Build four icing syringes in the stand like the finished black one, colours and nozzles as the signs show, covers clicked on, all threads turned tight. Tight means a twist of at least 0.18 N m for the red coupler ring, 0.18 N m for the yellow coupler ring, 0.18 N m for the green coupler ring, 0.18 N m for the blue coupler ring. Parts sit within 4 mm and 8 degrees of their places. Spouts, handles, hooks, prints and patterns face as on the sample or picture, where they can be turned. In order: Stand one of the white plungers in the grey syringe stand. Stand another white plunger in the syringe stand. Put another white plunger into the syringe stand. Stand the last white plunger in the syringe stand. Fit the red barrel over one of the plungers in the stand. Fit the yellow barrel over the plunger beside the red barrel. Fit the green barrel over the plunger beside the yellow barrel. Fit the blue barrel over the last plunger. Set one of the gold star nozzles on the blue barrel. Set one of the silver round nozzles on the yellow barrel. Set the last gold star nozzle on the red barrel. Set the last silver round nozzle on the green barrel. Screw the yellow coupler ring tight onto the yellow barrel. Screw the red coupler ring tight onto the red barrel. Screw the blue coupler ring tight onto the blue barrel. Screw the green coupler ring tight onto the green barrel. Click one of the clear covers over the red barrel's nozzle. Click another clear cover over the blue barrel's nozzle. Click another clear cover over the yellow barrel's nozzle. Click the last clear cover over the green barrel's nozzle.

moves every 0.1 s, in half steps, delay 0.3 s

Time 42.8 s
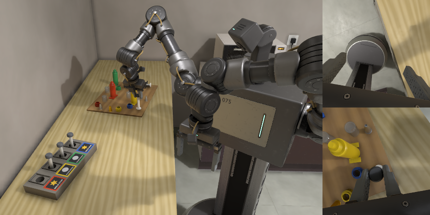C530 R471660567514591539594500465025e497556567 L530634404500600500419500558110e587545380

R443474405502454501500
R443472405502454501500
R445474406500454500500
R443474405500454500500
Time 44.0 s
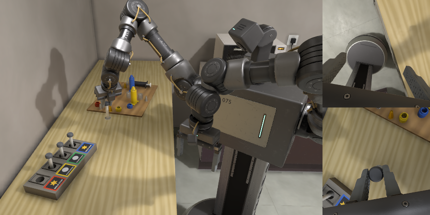C530 R436643510475589538583500555025e473544528 L530634404500600500419500558110e587545380

R445474402499454502500e479510467
R443476401499452502500e475514469
R441482400500452504500e473518466
R442490398500452504500e467528467
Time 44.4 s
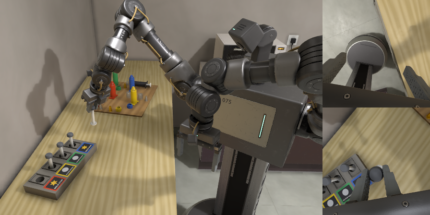C530 R425638490463588529561500579025e470543517 L530634404500600500419500558110e588545380

R443496397500452504500e469528464
R443496397498452504500e468530466
R443496397498454504500e468532466
R445500397498454504500e470532462
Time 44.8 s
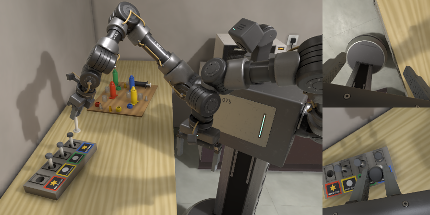C530 R413634468454588515531500595025e464547510 L530634404500600500419500558110e587545380

R446508400498452504500e467540463
R449520402498454504500e468544461
R457546422499464502500
R466568440499472502500
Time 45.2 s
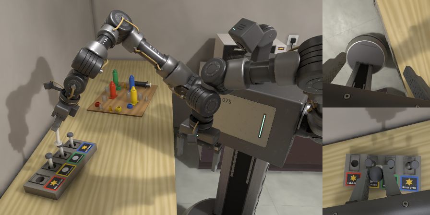C530 R402634447451587498498500600025e458553501 L530634404500600500419500558110e587545380

R476572459499480502500
R485562472497486501500
R492540485497492501500
R496522494
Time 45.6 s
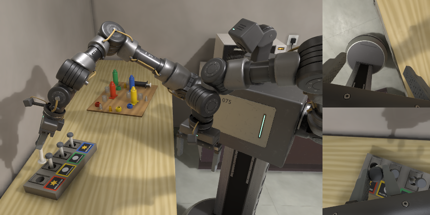C530 R393642430452586485471500596025e452562492 L530634404500600500419500558110e588545380

R498510499499498502500
hold
R502500501500500500500
hold
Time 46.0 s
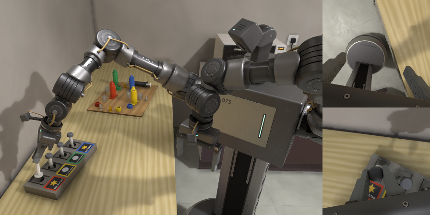C530 R390652425453586481464501593025e449568490 L530634404500600500419500558110e588545380

hold
R500498500
R500500500
R498514499
R498528499
R501530503
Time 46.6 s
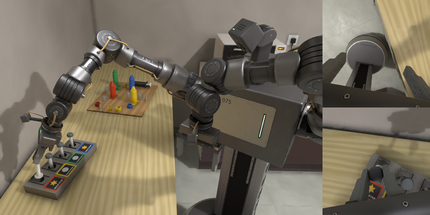C530 R390652425452586480464501593025e449568490 L530634404500600500419500558110e588545380

R505524503
R505512503498500499500
R504502502
hold
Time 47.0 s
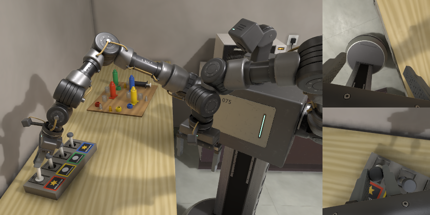C530 R390657425452586481464501593025e448570489 L530634404500600500419500558110e588545380

hold
R493514496507500490500
R486528493512500481500
R488532494509500482500
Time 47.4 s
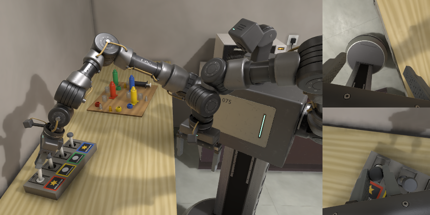C530 R391658426453586480464502593025e447571490 L530634404500600500419500558110e588545380

R494522495505500491517
R498510499
hold
hold
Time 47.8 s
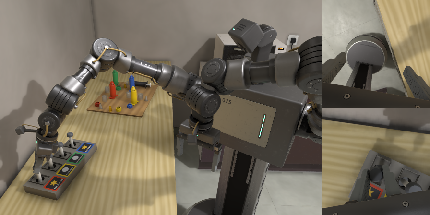C530 R389663424462591485464500593025e447574483 L530634404500600500419500558110e588545380

hold
hold
hold
hold
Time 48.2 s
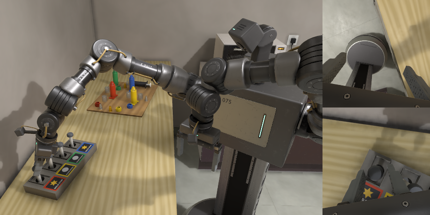C530 R389664424462591485464500593042e447575482 L530634404500600500419500558110e588545380

hold
R500478500
R501452503
R504428513500502500500
R509418531500506500500
R514434564500514500500
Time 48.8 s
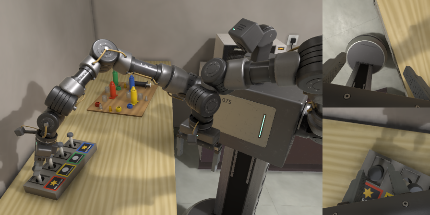C530 R388663424462591485464500593042e447574482 L530634404500600500419500558110e588545380

R519458595500520500500e505476586
R521480612501522498500
R521490612501522498500
R523496613500524500500
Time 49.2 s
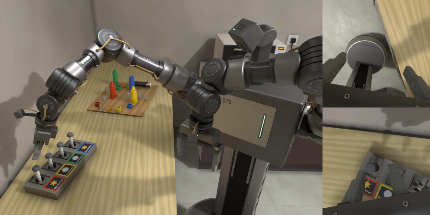C530 R390648431461591487468500595042e450565489 L530634404500600500419500558110e588545380

R524498611500524500500
R525498614501524498500
R524498616501524498500
R524500616502524501500e526504585
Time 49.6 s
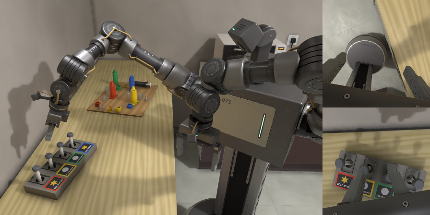C530 R394645454460591493484501599042e451564510 L530634404500600500419500558110e588545380

R524500616502524501500e538488576
R525498614503524499500e546478568
R525496614501524498500e549482566
R524496616501524498500e549492570
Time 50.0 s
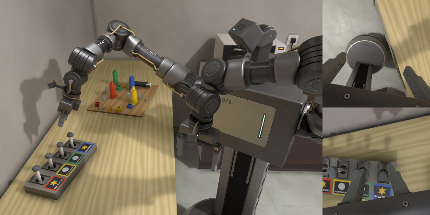C530 R399645478459591499501501600042e455566530 L530634404500600500419500558110e588545380

R524498616502524501508e550498569
R525498614502524501500e556482553
R526496615503524499500e560478549
R526494615501524498500e559486548
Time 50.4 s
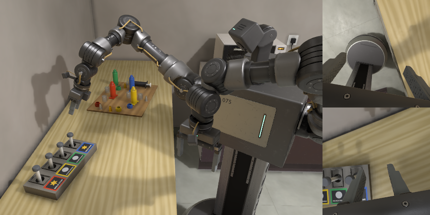C530 R404644501460592506517501598042e465564545 L530634404500600500419500558110e587545380

R526496612500524500500
R522498615502524501500
R524498616503524499500
R525496614501524498500e550510543
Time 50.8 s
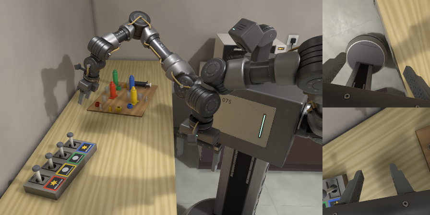C530 R409643525462591513534500594050e477561557 L530634404500600500419500558110e588545380

R526494612500522500500
R526496612500522500500
R526498612502524501500
R525498609502524501500
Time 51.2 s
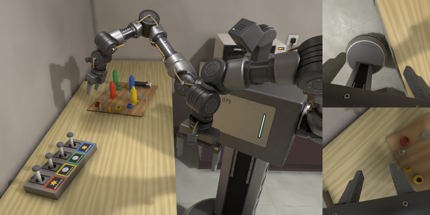C530 R414643549465592520549500587050e488562566 L530634404500600500419500558110e588545380

R526496612503524499500
R526496612501524498500
R526498612500524500500
R524504607502522501500
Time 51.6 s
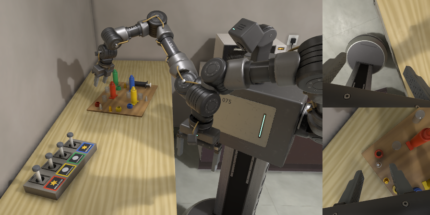C530 R419643572468591525563501578050e498563573 L530634404500600500419500558110e587545380

R522512601502520501500
R517526576500516500500
R510536550500510500500
R505534525502506501500
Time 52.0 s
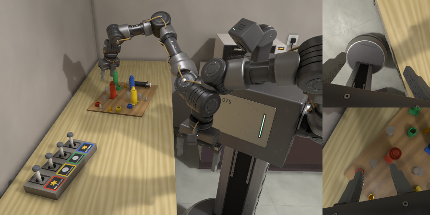C530 R424643596473592530575500566050e503565576 L530634404500600500419500558110e588545380

R503522511
R502510501
hold
hold
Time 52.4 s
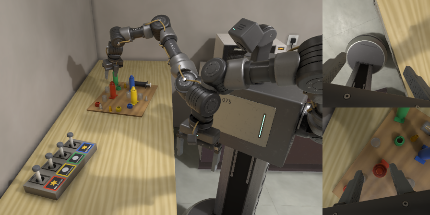C530 R427649608476592532580500560050e503569578 L530634404500600500419500558110e588545380

hold
R501510498
R503524499
R503544499
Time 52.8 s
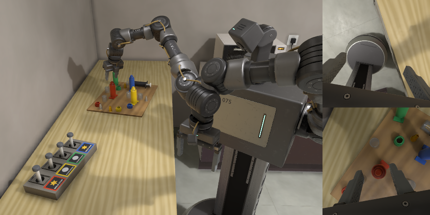C530 R427650608475591533581500559050e503570579 L530634404500600500419500558110e587545380

R502558501
R500554500
R500540500
R501524498
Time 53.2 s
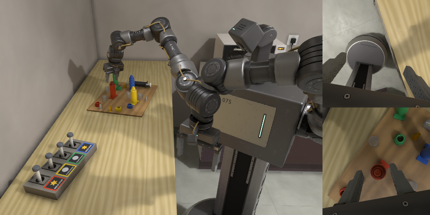C530 R428655608476591533581500559050e502573580 L530634404500600500419500558110e587545380

R503514499
hold
hold
hold
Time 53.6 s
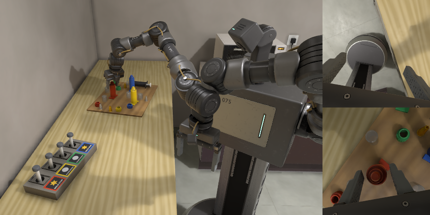C530 R427665608476591533580500559050e501577582 L530634404500600500419500558110e587545380

R500500500501500498460
R500500500500500500460
R500500500500500500460
R502498501500500500460
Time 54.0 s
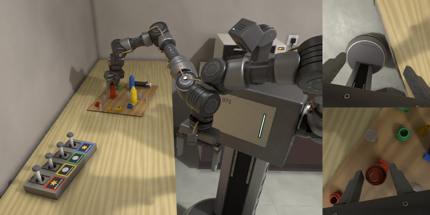C530 R428665608476591533580500559050e501578582 L530634404500600500419500558110e587545380

R503498499500500500466
hold
hold
hold
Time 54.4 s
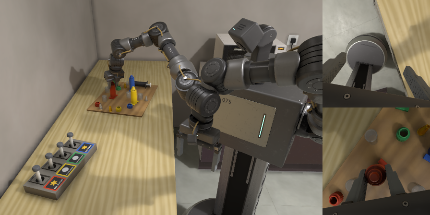C530 R428665608476591533580500559034e501578582 L530634404500600500419500558110e587545380

R500500500
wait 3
R499476497e501494498
R497450492500498500500
R495426475500494500500
R492418451500488500500
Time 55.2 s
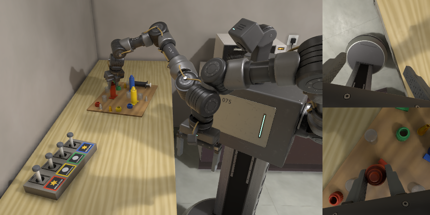C530 R428665608476591533580500559034e501578582 L530634404500600500419500558110e587545380

R484434422500480500500
R477458400500474500500
R473476387500472500500
R472482384498470499500
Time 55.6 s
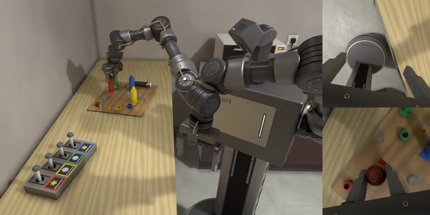C530 R426650601474591532577500564034e503571579 L530634404500600500419500558110e587545380

R473484383498470499500
R474484383498470499500
R474486383500470500500e465496480
R474486383500470500500
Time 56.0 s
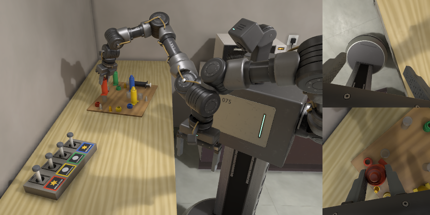C530 R420645578468591526562500578034e500565575 L530634404500600500419500558110e587545380

R474486383497470501500
R474484383497470501500
R475484382500470500500
R476484384500472500500
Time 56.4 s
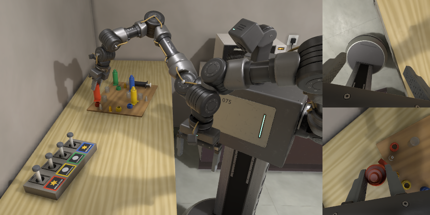C530 R415642553464591518544499590034e493563570 L530634404500600500419500558110e588545380

R474484383500470500500
R473484383497470501500
R474484383497470501500
R475484382500470500500
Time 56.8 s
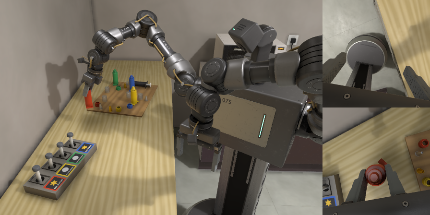C530 R410639529461591510524500597034e483561562 L530634404500600500419500558110e588545380

R476484384500470500500
R477486383497470501500
R477490383497470501500
R475496382499470502500
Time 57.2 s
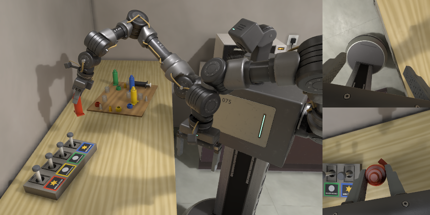C530 R405635505460591502502499600034e473559550 L530634404500600500419500558110e588545380

R475498382500470500500
R475498382500470500500
R475498382497470501500
R476496384497470501500
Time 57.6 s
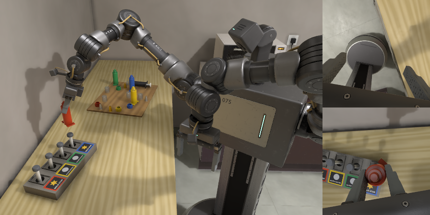C530 R400634480460591493481500598034e464557535 L530634404500600500419500558110e588545380

R475496386499470502500
R474498383499470502500
R477508387499472502500
R479514392499474502500
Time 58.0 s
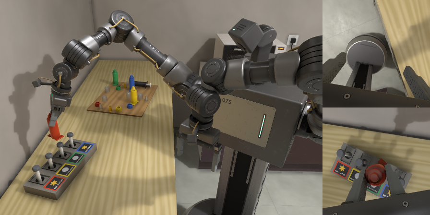C530 R395634455463592484461500592034e459555517 L530634404500600500419500558110e588545380

R482520412499478502500e479532435
R485520434497482501500
R489514461497488501500
R494506477499492502500
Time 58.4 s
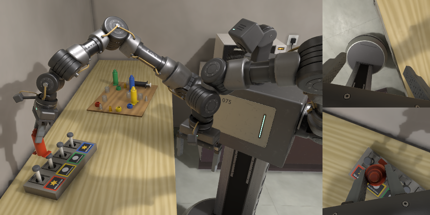C530 R391637432467592477443500582034e455557497 L530634404500600500419500558110e588545380

hold
hold
R500498500
hold
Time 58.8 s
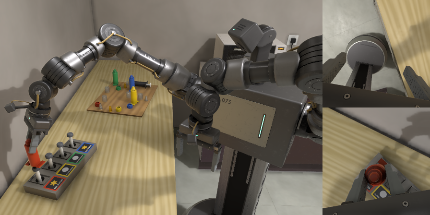C530 R389640424469591474437500578034e453562489 L530634404500600500419500558110e588545380

hold
R500510500
R500520500
R499524502
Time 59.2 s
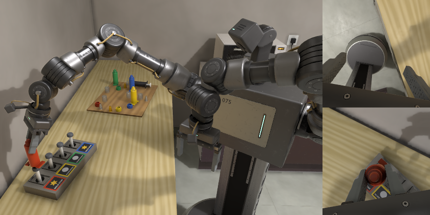C530 R389640424468591474437500578034e453562489 L530634404500600500419500558110e588545380

R497524501
R500534500
R502546501
R502556501
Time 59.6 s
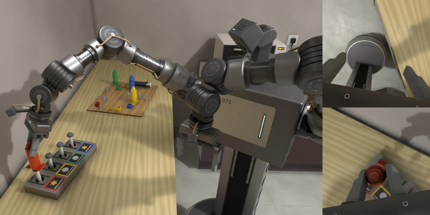C530 R388644424468591474437500578034e452563489 L530634404500600500419500558110e588545380

R499558502
R499554502
R499546502
R502538501
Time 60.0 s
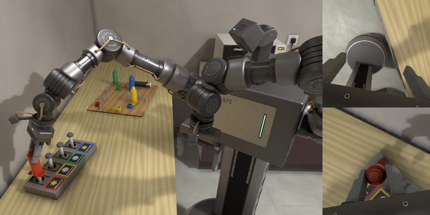C530 R389652424468591474437500578034e450567489 L530634404500600500419500558110e588545380

R502530501
R499522502
hold
hold
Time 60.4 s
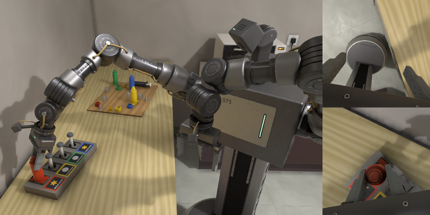C530 R389659424468591474437500578034e448571488 L530634404500600500419500558110e588545380

R499510502
R499504502501500498516
R499502502
hold
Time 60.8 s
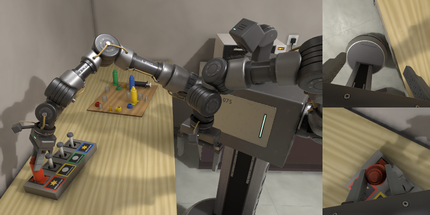C530 R389659424468591473437500578034e447571488 L530634404500600500419500558110e588545380

hold
hold
hold
hold
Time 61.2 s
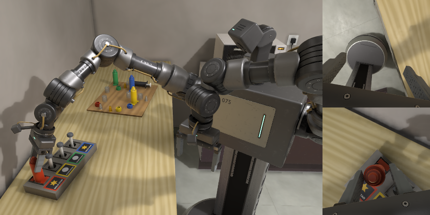C530 R388659424469591474437500578050e447571488 L530634404500600500419500558110e588545380

R500478500
R501452503500502500500
R507426513500506500500
R514416530500514500500
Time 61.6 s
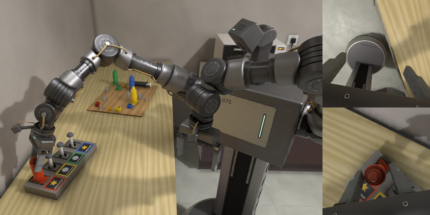C530 R388659424469591474437500578050e447571488 L530634404500600500419500558110e588545380

R525434560500528500500
R535464590502540501500
R541488604501546498500e512482578
R544500608501550498500e509492579
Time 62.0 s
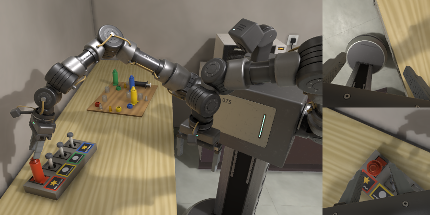C530 R390644428466591476443501582050e451564491 L530634404500600500419500558110e588545380

R544506608501550498500
R545508609503550499500
R547506610502550501500
R547506610502550501500
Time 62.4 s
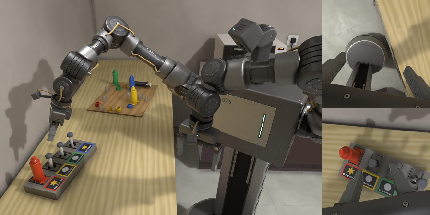C530 R399641450461591488473501596050e454559507 L530634404500600500419500558110e588545380

R547508610501550498500
R547508610501550498500e527486548
R548508608501550498500e540468536
R550504609503552499500e543466534
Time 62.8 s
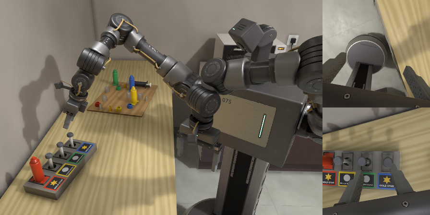C530 R408643472459591503508501600050e457558522 L530634404500600500419500558110e587545380

R550504609503552499500e539478538
R550506609501550498500e543474535
R549508611501550498500e543478538
R549506611501550498500e541490543
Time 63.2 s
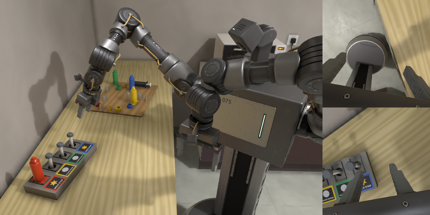C530 R418644495463591517542501591050e464554532 L530634404500600500419500558110e587545380

R551504607501550498500
R551504607502552501500
R551504607503550499500
R551506607501550498500
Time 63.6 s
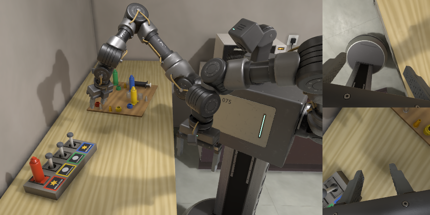C530 R428645517472592528571500570050e473551541 L530634404500600500419500558110e587545380

R552506605501550498500e549488532
R552504605502550501500e551478519
R553502603502550501500e547484522
R553504603500550500500e544498532
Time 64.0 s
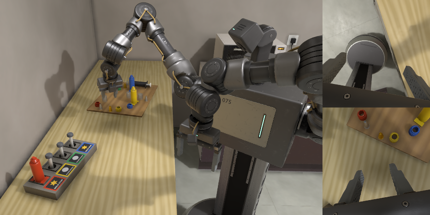C530 R438647539484592537592500540050e482552552 L530634404500600500419500558110e588545380

R551506603501550498500e542506533
R551506603501548498500
R550506600501548498500
R547504592502546501500
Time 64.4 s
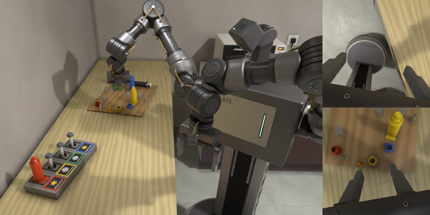C530 R449648561498592540600500505050e492549558 L530634404500600500419500558110e587545380

R539506576502538501500
R530508560500528500500
R518506539501518498500
R510504523503512499500
